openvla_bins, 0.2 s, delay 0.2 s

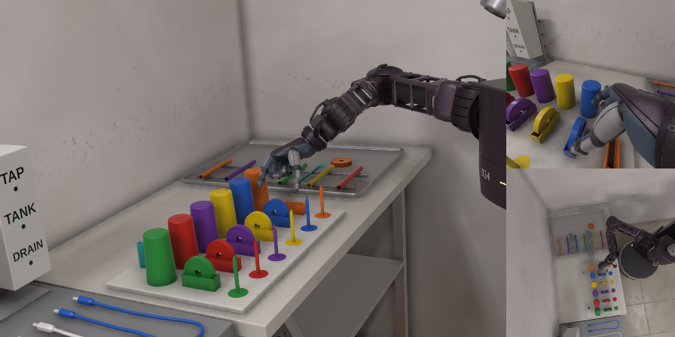R 53 36 1445, -24 94 -23, -87 -10 49, 51, tips 12 -4 105, 12 82 105, 5 37 58, -8 35 51, -18 34 46. Base. Camera 555, -9 -95 -29

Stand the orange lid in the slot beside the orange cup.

143 118 157 155 123 125 157 128 128 128 128 128 128 128 128 128 128 128 128 128 127 128 128 128 128
